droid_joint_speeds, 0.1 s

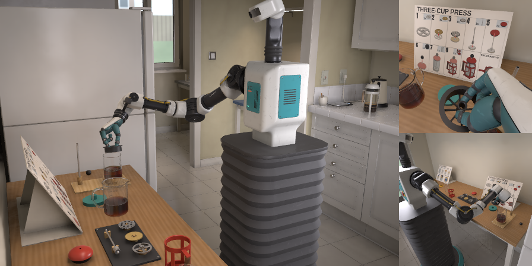R joints 17 55 88 86 -67 9, 501 -414 193, 0 59 -81, 100 0 0, 5, tips 15 33 125, 15 61 126, 7 45 65, -10 42 58, -22 41 52. Torso joints 442. Base. Camera 887 1207 686, -43 -87 -26, -90 44 1

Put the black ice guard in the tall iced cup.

[0.15, 0.08, -0.50, 0.24, -0.12, -0.45, 1.00, 0.000, 0.000, 0.000, 0.000, 0.000, 0.000, 0.000, 0.000, 0.000, 0.000, 0.000, 0.000, 0.000, 0.000, 0.000, 0.000, 0.000, 0.000, 0.00]
